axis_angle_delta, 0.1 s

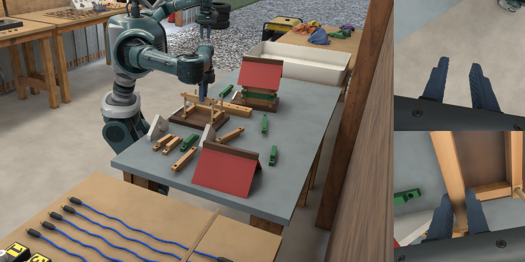R 322 -171 140, 0 0 -100, 49 87 0, 17. L 364 370 282, 0 2 -100, -95 -30 0, 28. Base. Camera 200 -1610 736, 6 88 -47, 100 -5 4

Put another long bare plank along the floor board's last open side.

right position: 0.0 0.0 -0.4; gripper: 0.1
left position: 0.0 0.0 0.0
base: 0.0 0.0 0.0
